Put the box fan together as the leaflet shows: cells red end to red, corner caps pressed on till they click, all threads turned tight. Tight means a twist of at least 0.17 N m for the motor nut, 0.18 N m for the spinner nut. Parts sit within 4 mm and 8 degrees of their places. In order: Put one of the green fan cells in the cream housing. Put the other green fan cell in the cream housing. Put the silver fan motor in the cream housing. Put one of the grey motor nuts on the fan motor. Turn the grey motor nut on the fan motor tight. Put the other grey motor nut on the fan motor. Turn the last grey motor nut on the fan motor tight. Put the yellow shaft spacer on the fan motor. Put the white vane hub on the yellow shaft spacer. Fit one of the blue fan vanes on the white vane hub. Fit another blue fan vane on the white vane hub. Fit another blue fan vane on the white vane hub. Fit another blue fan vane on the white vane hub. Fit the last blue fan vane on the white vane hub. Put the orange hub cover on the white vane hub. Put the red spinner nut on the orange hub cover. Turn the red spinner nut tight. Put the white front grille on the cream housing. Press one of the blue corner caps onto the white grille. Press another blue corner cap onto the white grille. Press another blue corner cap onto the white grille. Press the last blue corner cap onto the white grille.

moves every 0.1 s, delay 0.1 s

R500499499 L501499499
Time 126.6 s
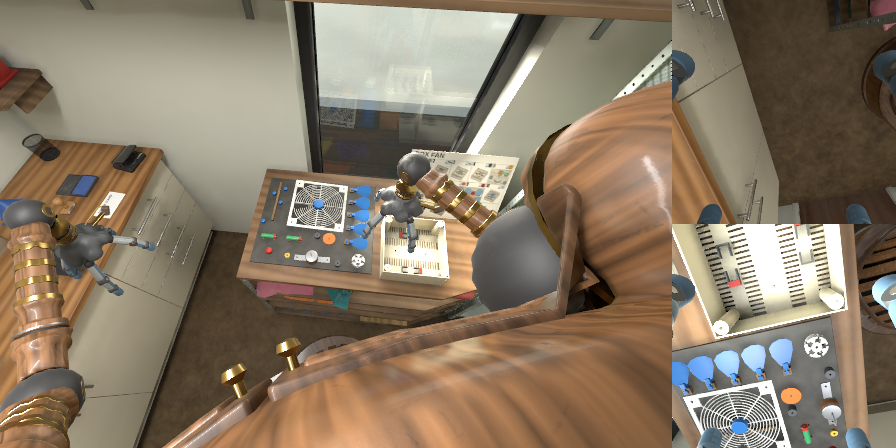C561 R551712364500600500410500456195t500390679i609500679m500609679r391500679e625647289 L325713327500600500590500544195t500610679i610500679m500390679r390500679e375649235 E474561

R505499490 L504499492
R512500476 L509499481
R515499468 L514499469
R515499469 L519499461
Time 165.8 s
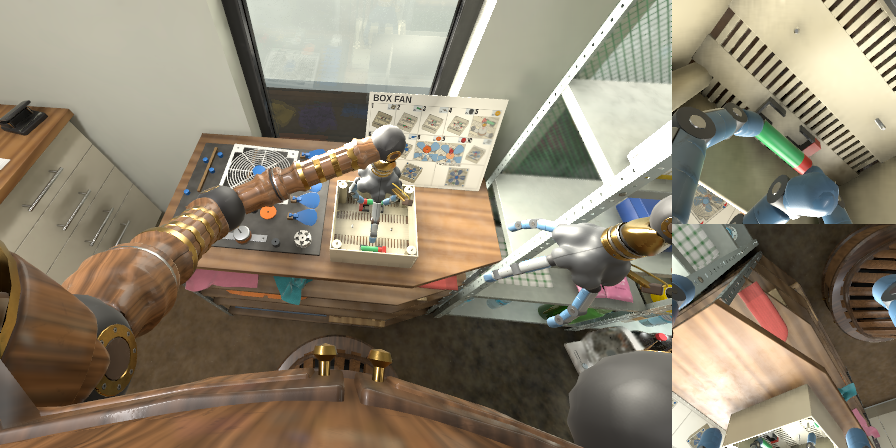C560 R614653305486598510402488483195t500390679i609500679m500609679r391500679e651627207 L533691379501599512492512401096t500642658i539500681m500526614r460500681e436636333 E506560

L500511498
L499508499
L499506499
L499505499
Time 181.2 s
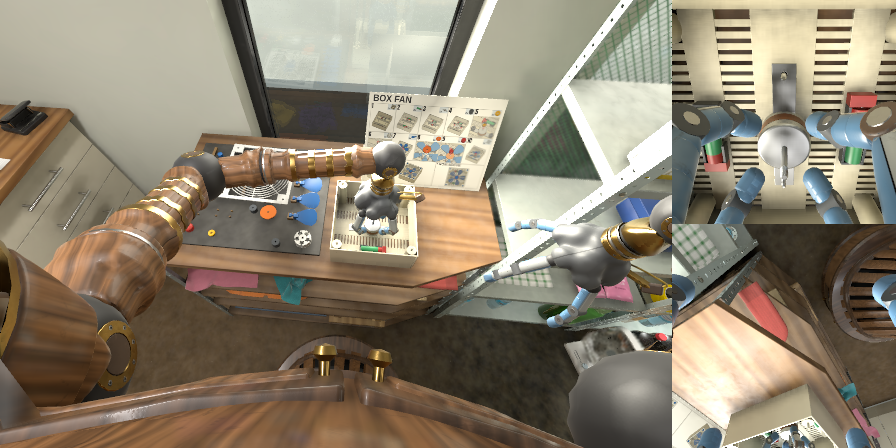C560 R614653305486598510402488483195t500390679i609500679m500609679r391500679e651627207 L531693359500600500564500424061t500540679i540500678m500460679r460500679e428620344 E506560

L494466498500502500500t500491499i493500500m500508500r508500500
L481458496500508500500t500489500i489500500m500511500r511500500e483479508
L465459493500514500500t500499500i498500499m500502499r502500499e468476506
L449474491500520500500t500493497i488500495m500512495r512500495e454482497
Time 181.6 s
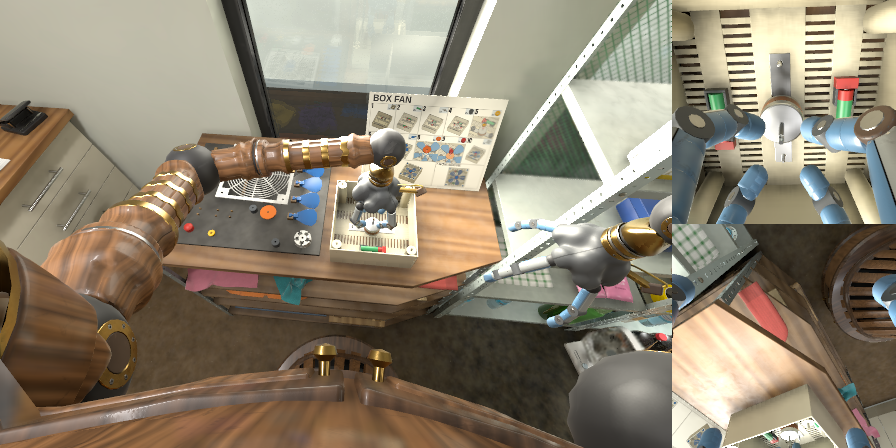C560 R614653305486598510402488483195t500390679i609500679m500609679r391500679e651627207 L527681359500600500560500420047t500532678i534500679m500466679r466500679e423615346 E506560

L439492489499525501500t500497500i497500500m500504500r504500500e444489488
L435500488499526501500t500498501i499500502m500501502r501500502e441489482
L435503488499526501500t500500502i501500503m500499503r499500503e440486479
L435504488499527501500t500496498i494500497m500506497r507500497e441483475
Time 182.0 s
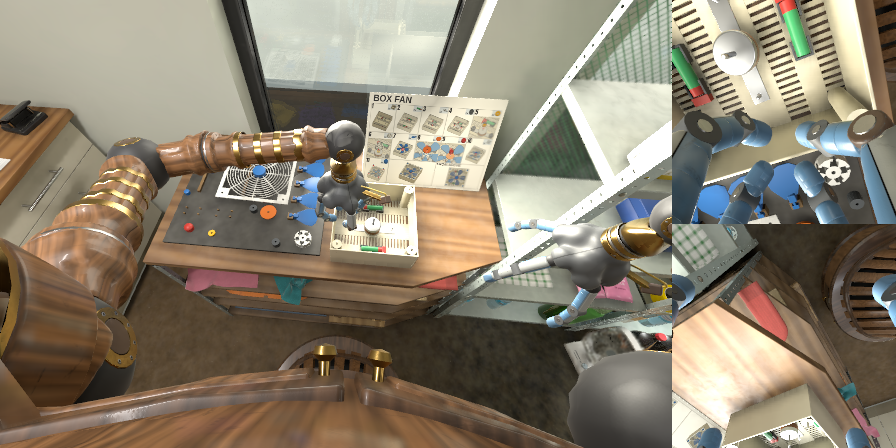C560 R614653305486598510402488483195t500390679i609500679m500609679r391500679e651627207 L503674354501600501529501404037t500529678i529500678m500472678r472500678e399609341 E506560

L435504488499527501500t500488495i483500492m500517492r517500492e442480471
L435503487499527501500t500501501i500500501m500499501r499500501e443477466
L436505487499526501500i506500504e447476463
L443511489499523501500r491500504e455480464
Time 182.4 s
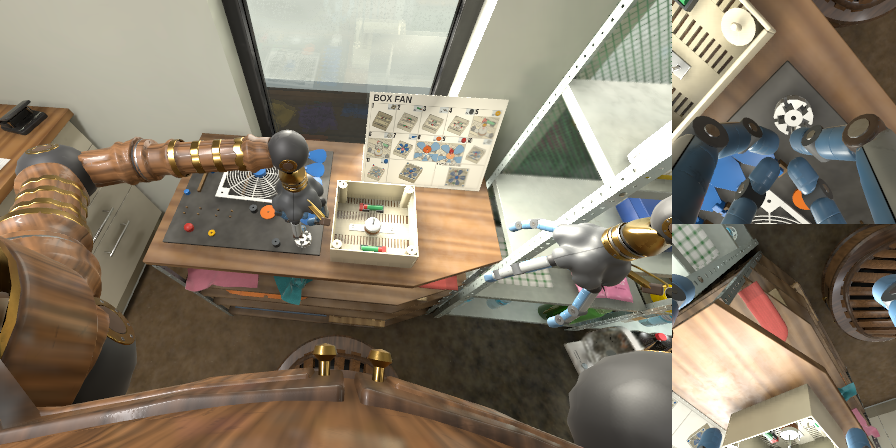C560 R615653305486598510402488483195t500390679i609500679m500609679r391500679e652627207 L475676349501600501487501401022t500522676i520500674m500481675r481500675e373600327 E506560

L453518491499519501500e466486469
L471524495500511501500e483497481
L488525497500504501500
L497515499
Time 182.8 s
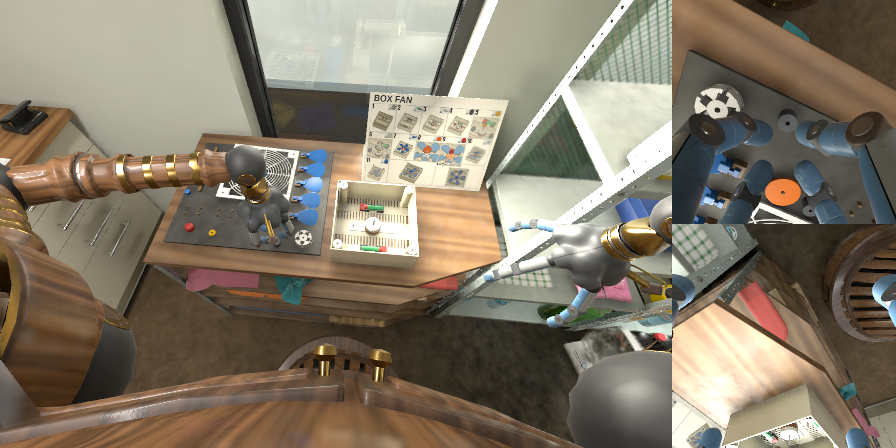C560 R615653305486598510402488483195t500390679i609500679m500609679r391500679e652627208 L456684345501600501460501408037t500528679i528500679m500472679r472500679e358595313 E506560

L500504499500500500500
hold
hold
hold
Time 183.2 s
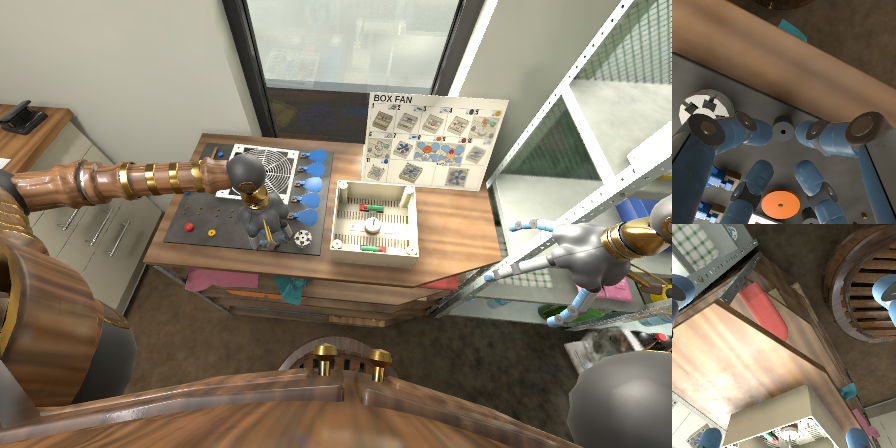C560 R615653305486599510402488483195t500390679i609500679m500609679r391500679e652627207 L455688345500600500459500409037t500528679i528500679m500472679r472500679e358596312 E506560

hold
L501500500
hold
hold
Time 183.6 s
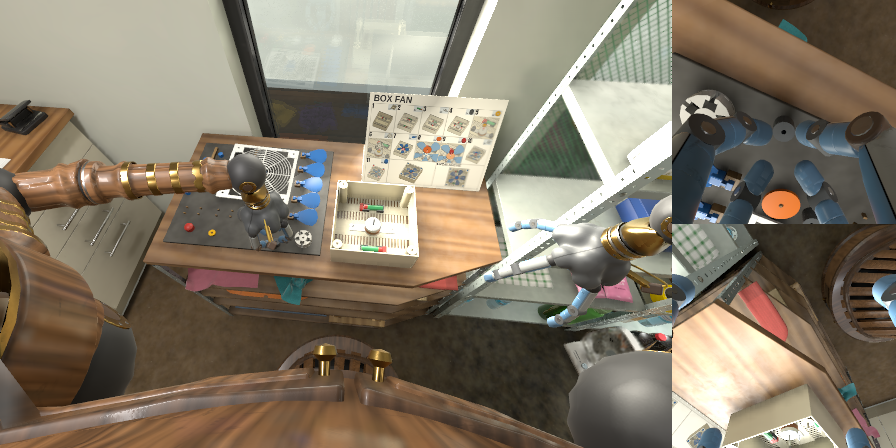C560 R615653305486599510402488483195t500390679i609500679m500609679r391500679e652627208 L455688345500600500459500409037t500528679i528500679m500472679r472500679e358597312 E506560

hold
L499510498
L500520499
L500521499
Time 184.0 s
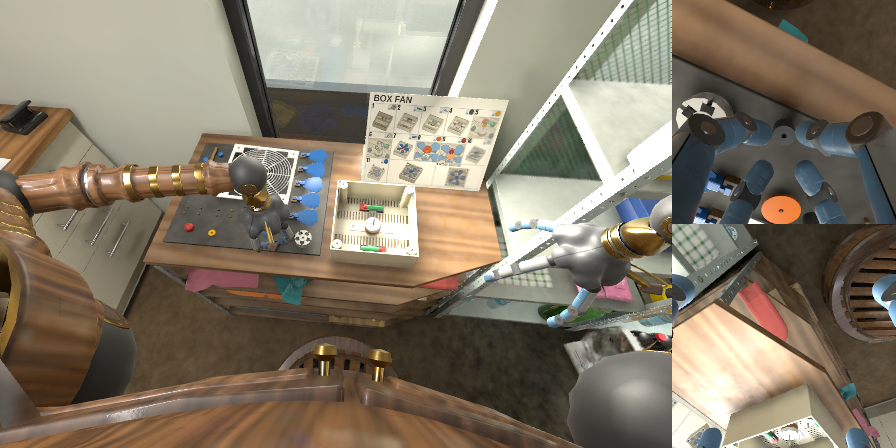C560 R615653305486599510402488483195t500390679i609500679m500609679r391500679e652627208 L455691345500600500459500409037t500528679i528500679m500472679r472500679e358598312 E506560

L499517499
L499512499500500500500
L499508500
L500504499
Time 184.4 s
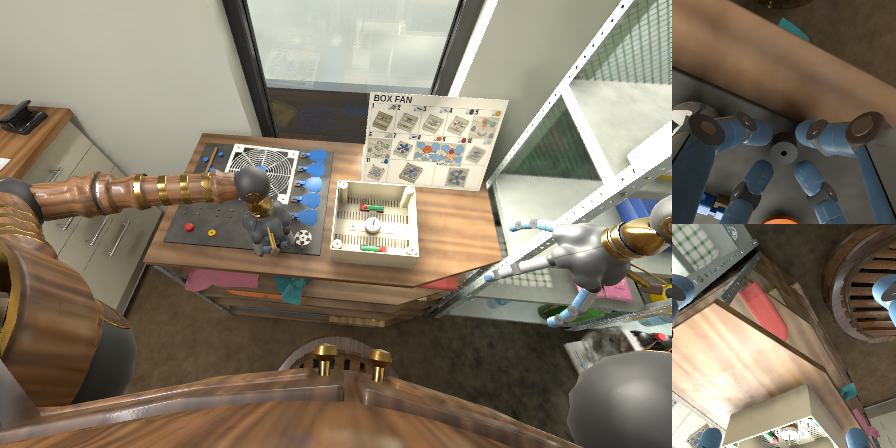C560 R615653305486599510402488483195t500390679i609500679m500609679r391500679e652627208 L455698345500600500459500409037t500528679i528500679m500472679r472500679e360602311 E506560

hold
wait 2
Lt500493500i494500500m500506500r505500500
L499500499t500489500i489500500m500511500r511500500
Lt500494497i492500496m500508496r508500497
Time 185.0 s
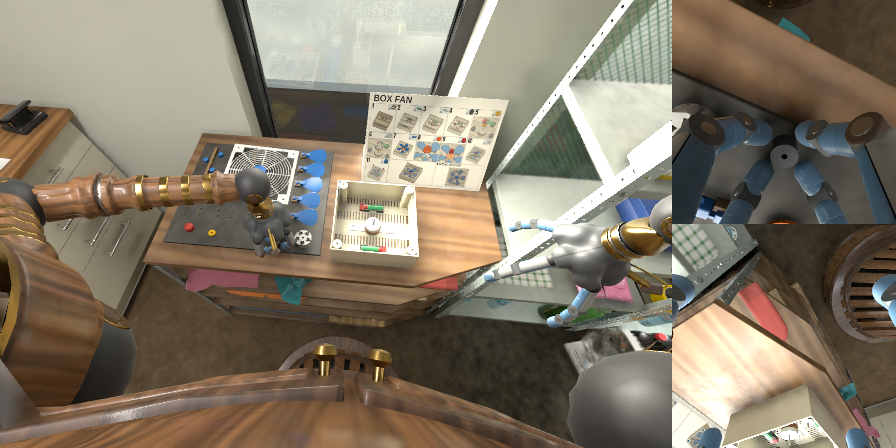C560 R615653305486599510402488483195t500390679i609500679m500609679r391500679e652627208 L455699345500600500459500409034t500527679i527500679m500473679r473500679e360603311 E506560

Lt500498499i498500499m500502499r501500499
Lt500498499i498500499m500502499r501500499
Lt500492497i490500496m500511496r510500496
Lt500485493i479500489m500521489r521500490
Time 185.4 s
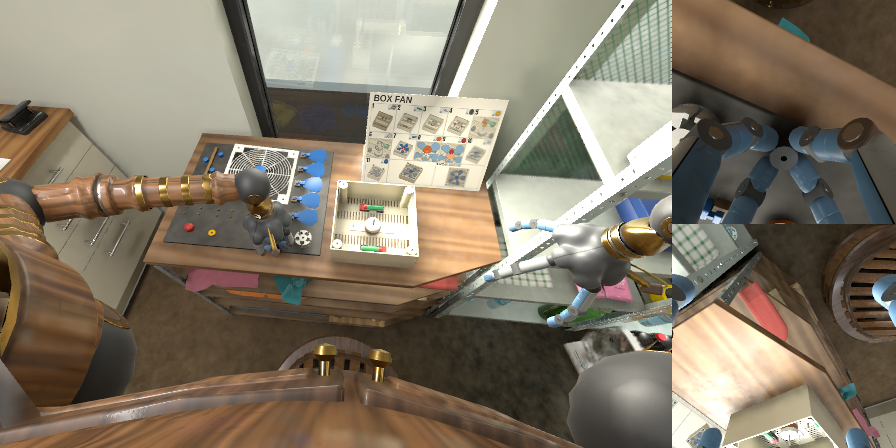C560 R615653305486599510402488483195t500390679i609500679m500609679r391500679e652627208 L455699345500600500459500409022t500520678i521500678m500479678r479500678e360603311 E506560

Lr519500490
Li482500490
Lt500488494i483500491m500518490r516500491
Lt500489493i484500491
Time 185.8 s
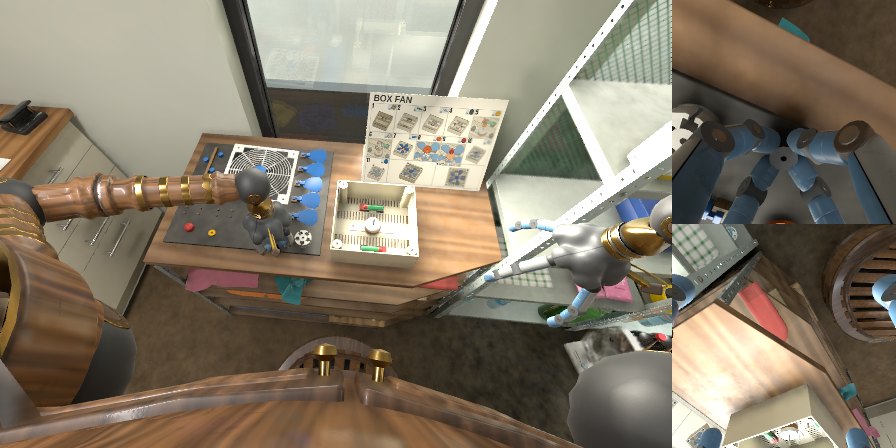C560 R615653305486599510402488483195t500390679i609500679m500609679r391500679e652627208 L455699345500600500459500409017t500518678i519500677m500481678r481500678e360603311 E506560

Lt500489494i484500492m500517491r515500492
Lt500490494i485500492m500516491
L500495499
L500486499
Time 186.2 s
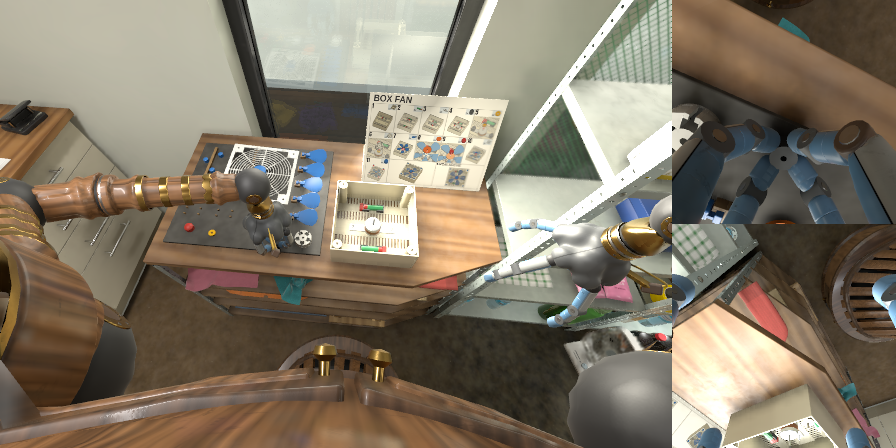C560 R615653305486599510402488483195t500390679i609500679m500609679r391500679e652627208 L455699345500600500459500409018t500518678i519500678m500481678r481500678e360603311 E506560

L501474499e498485506
L503461500500501500500e498478509
L517460504500504501500t500488494i483500491m500518490r516501491e510481522
L540470510500508501500t500488493i482500490m500519489r517501490e532490541
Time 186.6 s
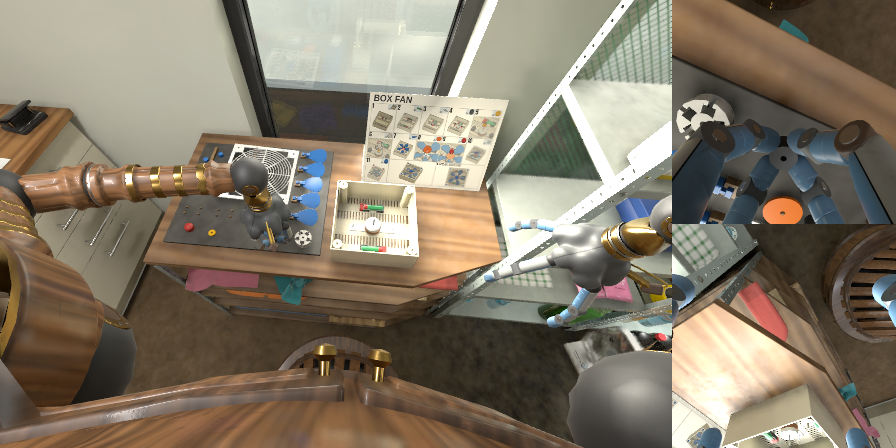C560 R615653305486599510402488483195t500390679i609500679m500609679r391500679e652627207 L456688345500600500458500409018t500518678i519500678m500481678r481500678e359597313 E506560

L557480514499512502500e549496553
L562485516499513502500e559497553
L563487515500513502500e561497547
L562487514501513501500e563495541
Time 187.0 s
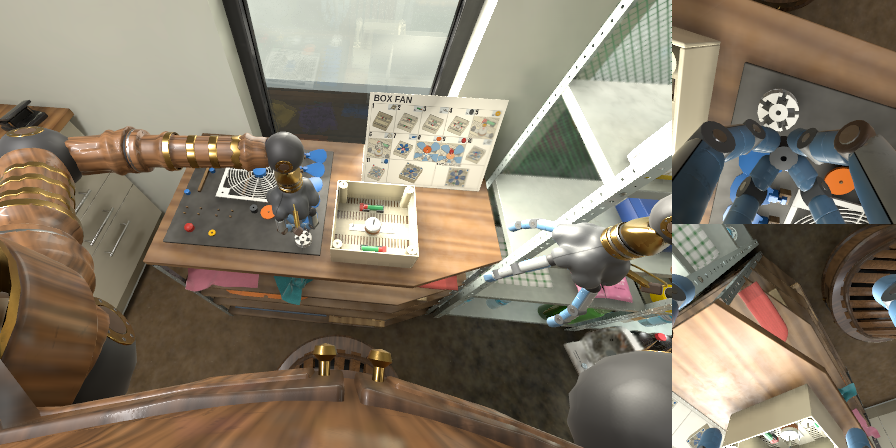C560 R615653305486599510402488483195t500390679i609500679m500609679r391500679e652627208 L478677351498600500444498417017t500518678i519500678m500481678r482500677e378593334 E506560

L561491514501513501500e563495535
L560498514500513501500e564499528
L550511512500511501500e553505518
L534528508500507500500e538512508
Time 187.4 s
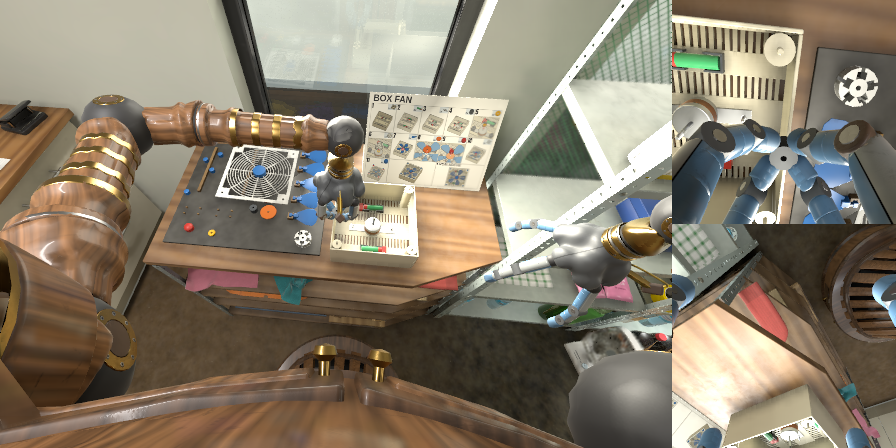C560 R615653305486599510402488483195t500390679i609500679m500609679r391500679e652627207 L506674358494600500429496430017t500518678i519500678m500481678r482500677e406592350 E506560

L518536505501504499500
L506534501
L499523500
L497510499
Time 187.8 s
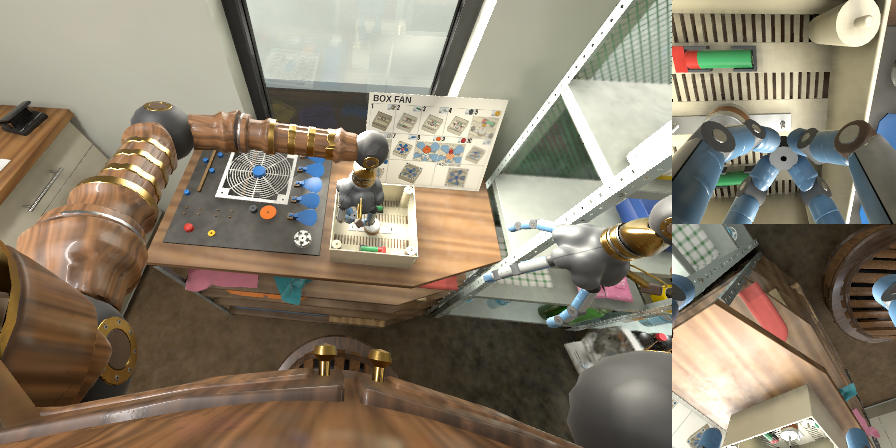C560 R614653305486599510402488483195t500390679i609500679m500609679r391500679e651627207 L516688361493600500424495436017t500518678i519500678m500481678r482500677e418598352 E506560

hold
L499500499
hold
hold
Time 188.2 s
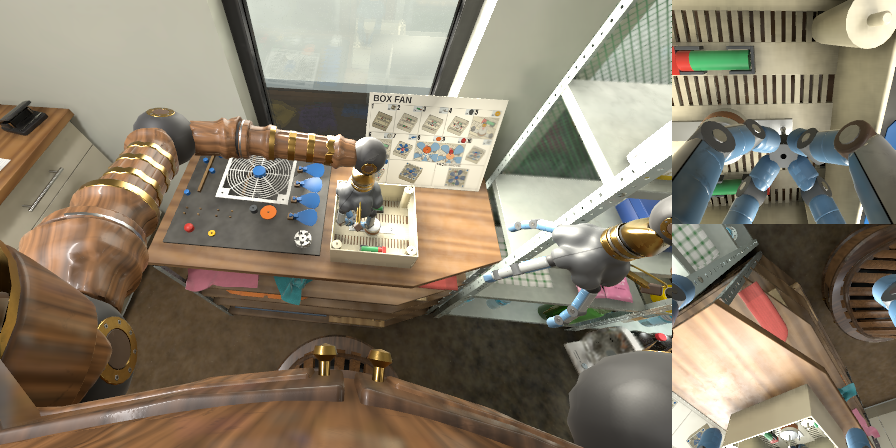C560 R615653305486598510402488483195t500390679i609500679m500609679r391500679e651627207 L516691361494600501424496435017t500518678i519500678m500481678r482501677e418600351 E506560

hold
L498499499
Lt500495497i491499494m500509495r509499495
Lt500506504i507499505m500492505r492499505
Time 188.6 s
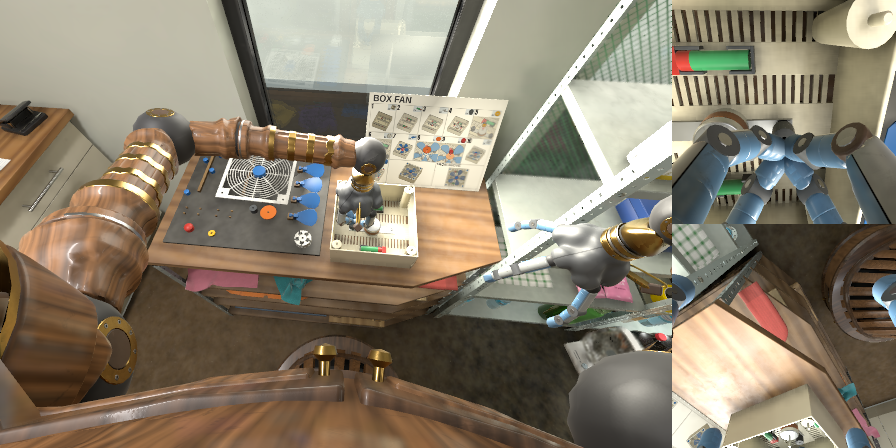C560 R614653305486598510402488483195t500390679i609500679m500609679r391500679e651627207 L516691361494600501424496435003t500512674i511501674m500490673r489501673e418600351 E506560

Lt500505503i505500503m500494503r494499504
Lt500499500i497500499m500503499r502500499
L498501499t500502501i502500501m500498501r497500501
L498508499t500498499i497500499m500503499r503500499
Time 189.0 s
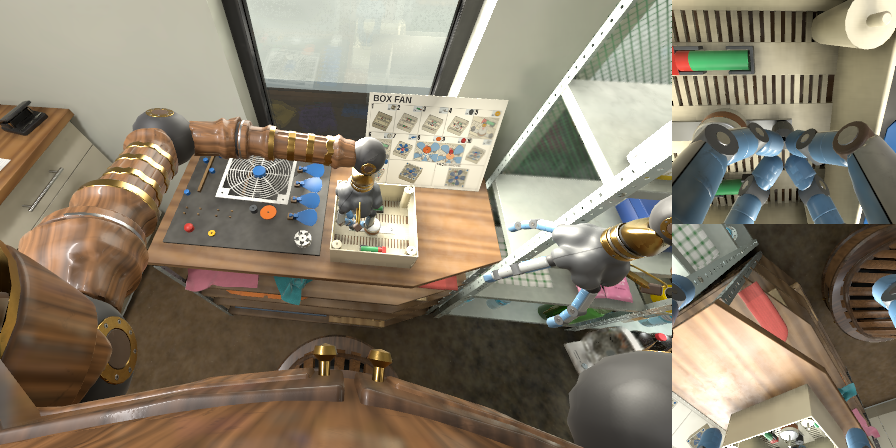C560 R614653305486598510402488483195t500390679i609500679m500609679r391500679e651627207 L516691361494600501424496435010t500515677i514500676m500486676r485500676e418600351 E506560

L499514499t500495497i492500496m500507496r507500496
L499513499i491500495m500509495r509500495e505504500
L499509499t500504503i506500504m500495504r495500504e503502500
L498507499t500503502i504499503m500496503r496500503
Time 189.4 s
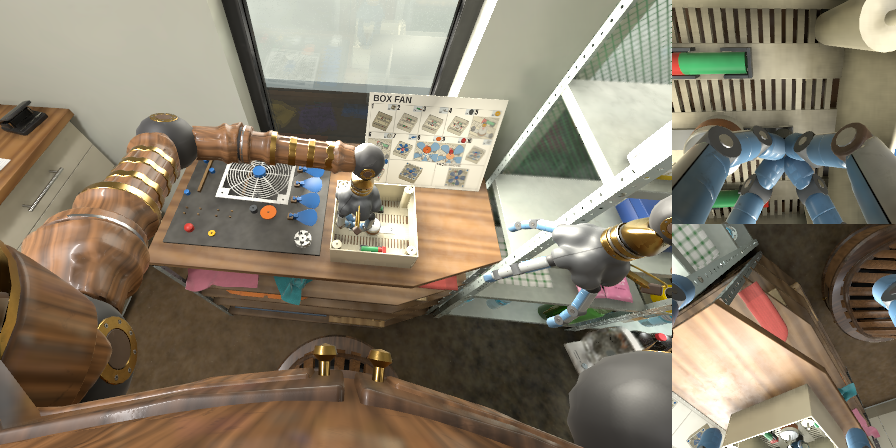C560 R614653305486598510402488483195t500390679i609500679m500609679r391500679e651627207 L516695361494600501424496435004t500513676i510501675m500489674r488500674e419602351 E506560

L498510499i503499502m501496502r497499502
L498514499t500498499i501499501m501499501r500499500
L498516499t500496498i498499500m501501500r502499499
L498517499
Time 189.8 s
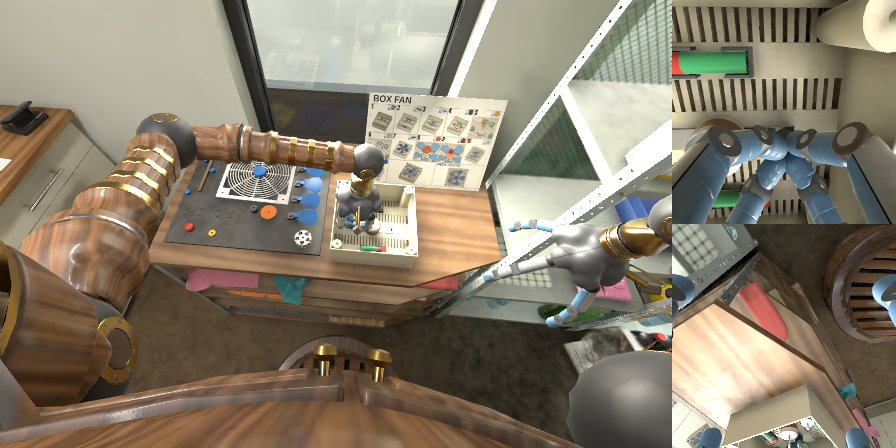C560 R615653306486598510402488483195t500390679i609500679m500609679r391500679e651627208 L516696362495600501424497435007t500516677i510501674m499490674r488501675e419602351 E506560

hold
Lt500496498i498498500m501501500r503498500
Lm501502500
L497516499t500494497i494498499m501505499r506498498
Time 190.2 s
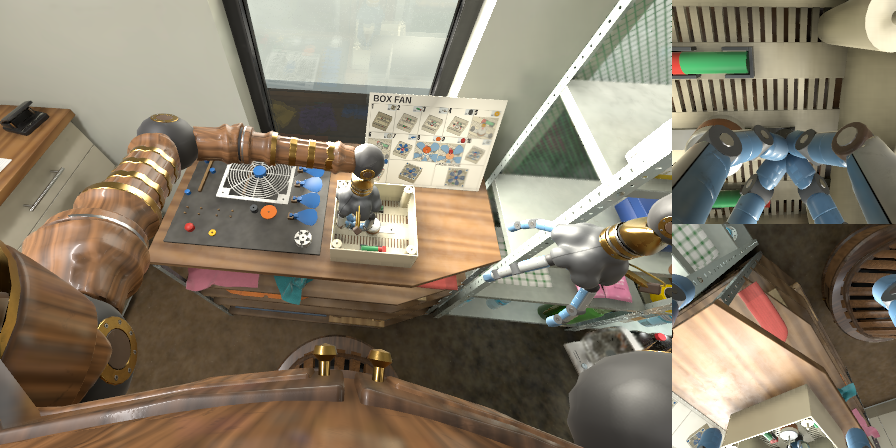C560 R615653306486598510402488483195t500390679i609500679m500609679r391500679e651628209 L516696362495600501424497435006t500515677i510502674m499490674r488502674e419603352 E506560

L497512499t500487493i486498493m501513493r515498492
L497508499t500482489i479498487m501520487r521498486
L497503499r521498486
L498499499500500501500
L498494499i480499486
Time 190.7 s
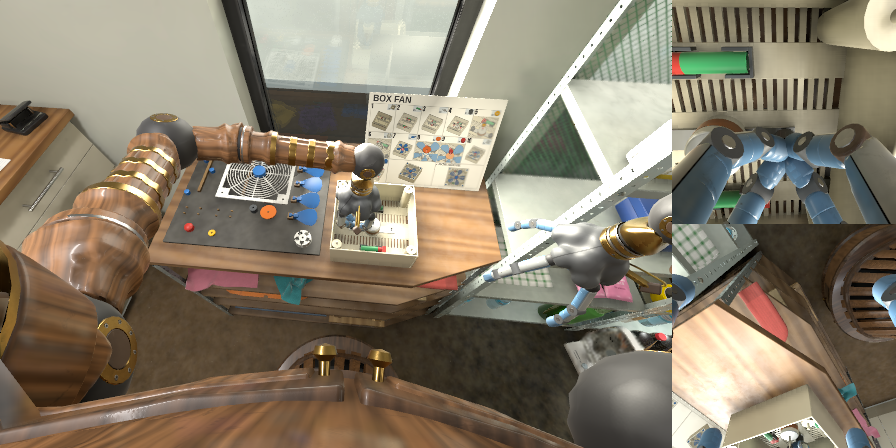C560 R614653306486598510402488483195t500390679i609500679m500609679r391500679e651627208 L516695361494600501424496435002t500513676i508501674m499491674r490502674e418602351 E506560

L498491499t500505503i507499505m501493505r493499505
L499493498i504499505m501496505r496499505
Lt500504502m501498504r498499504
Lt500498499i499499499m500501499r501499499
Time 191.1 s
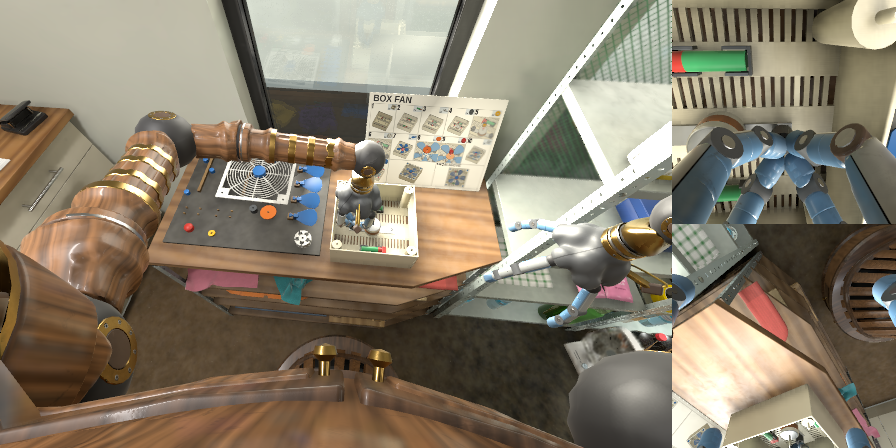C560 R614653305486599510402488483195t500390679i609500679m500609679r391500679e651627207 L516693361494600501424496435010t500516679i512501678m500486678r487501677e418601351 E506560

Lt500488495i486500492m500513492r513499492
Lt500498500i499500500m500502500r501500500
Lt500502501i502500501m500499501r498500502
Lt500499499i498500499m500503499r502500499
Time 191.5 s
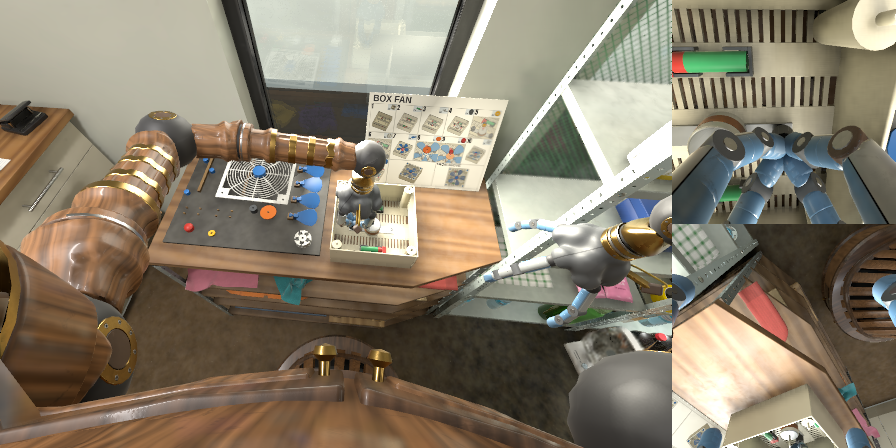C560 R614653305486598510402488483195t500390679i609500679m500609679r391500679e651627207 L516693361494600501424496435007t500514678i511500678m500487678r488500678e418601351 E506560

Lt500499500i500499500m500501500r500499500
R499499499 Lt500494497i492499496m500509495r508500496
L499499499500497500500t500494497i491500495m500510495r508500496
L499499499501482500500i492500496m500508495r507500496
L499500499502467500500t500499499i498500499m500503498r502500499
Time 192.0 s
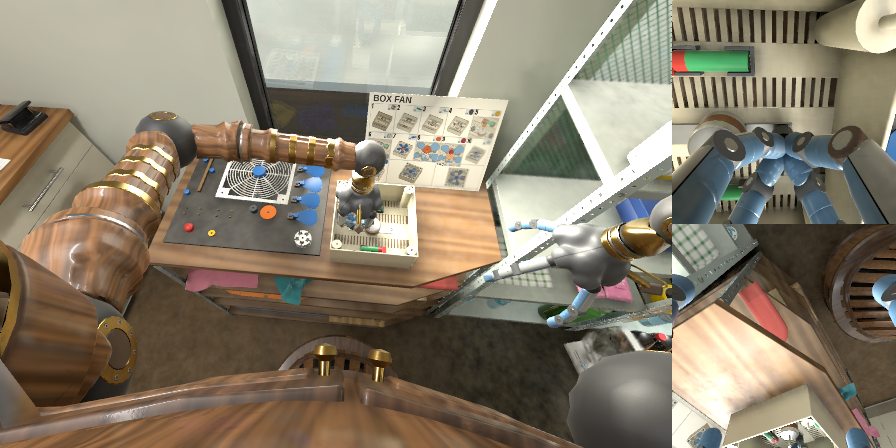C560 R614653305486598510402488483195t500390679i609500679m500609679r391500679e651627207 L516693361493600500428496431005t500513678i510501677m500489678r489501677e418601351 E506560

L499500499503461500500e500515494
L499500499503459500500
L499499499503459500500
L499500499503459500500e500519491
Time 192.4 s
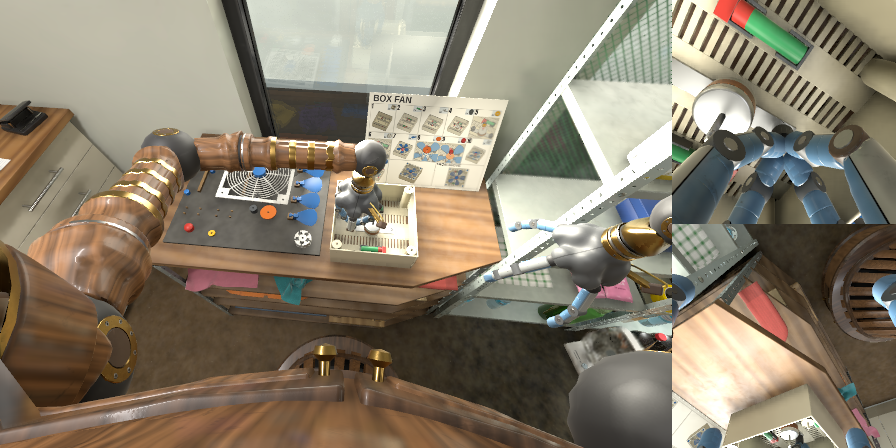C560 R614653305486598510402488483195t500390679i609500679m500609679r391500679e651627207 L516693361493600500481499402006t500514678i511501678m500488678r489501678e418609348 E506560

L499500499504460499500
L499501499503463500500e501518491
L499505499502477500500
L499509499501496500500
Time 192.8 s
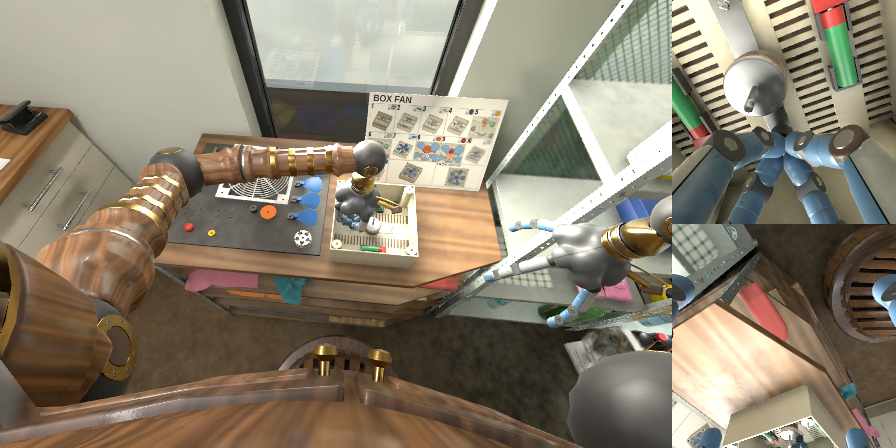C560 R615653305486598510402488483195t500390679i609500679m500609679r391500679e651627207 L516693361493600500537503407006t500514678i511501678m500488678r489501678e418617343 E506560

L499506499499520500500
L499505498497540500500r502499499e502481511
L499504498497549501500m501503499e503476513
L498504498496550501500e504477512
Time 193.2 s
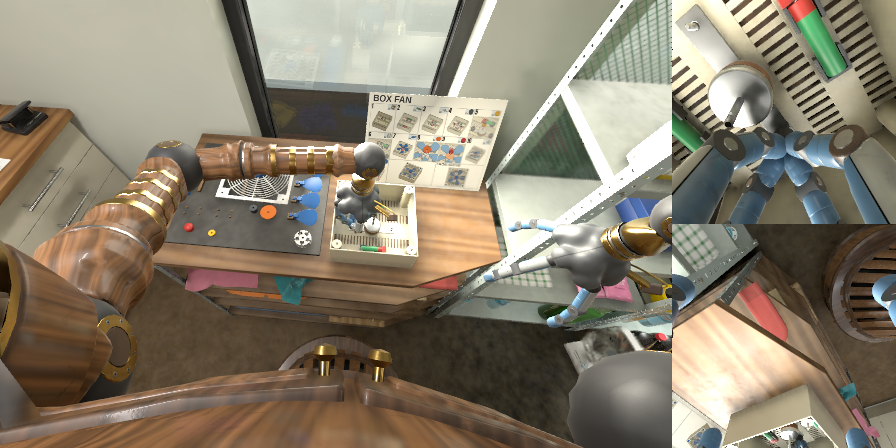C560 R615653305486598510402488483195t500390679i609500679m500609679r391500679e651627208 L516695361493600501501501400006t500514678i510501677m499488677r489501678e418614345 E506560

L498504498496550501500e504478511
L498504498496550500500e505479510
L499505498496550500500e505480509
L498505498496550501500
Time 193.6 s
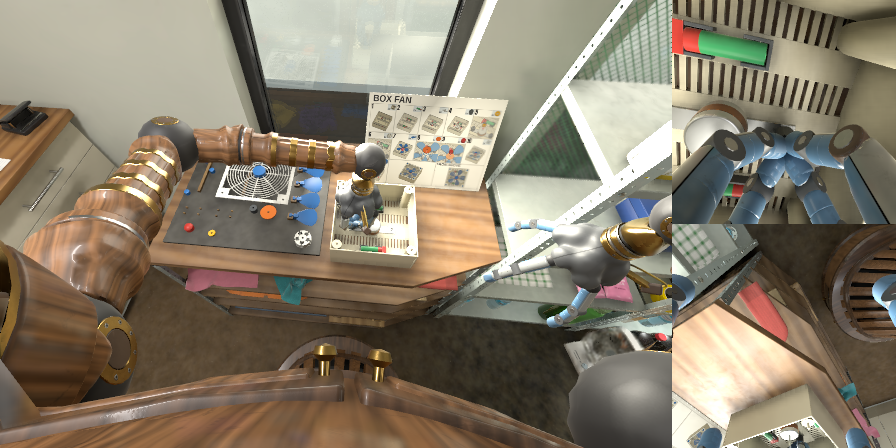C560 R614653305486598510402488483195t500390679i609500679m500609679r391500679e651627208 L516695361494600502431497427006t500514678i510501677m499489677r488501678e419604350 E506560

L498503498496544501500
L498498498497525501500
L498495497499502501500
L499495498502476500500r502500499e500505498
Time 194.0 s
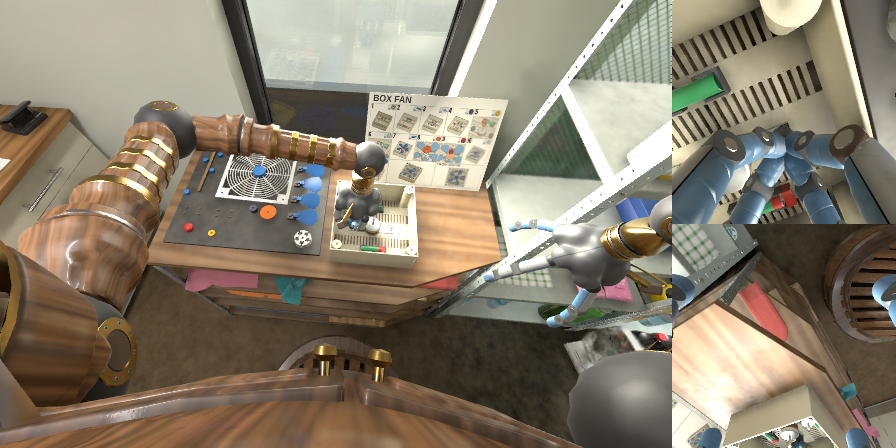C560 R614653305486598510402488483195t500390679i609500679m500609679r391500679e651627207 L516694361493600501405494468007t500514678i511501678m500488678r488501678e420597353 E506560

L499497499503458499500e498513495
L499499499503452499500r503499498
L499500499503451500500e499521492
L499500499503451500500r502499499
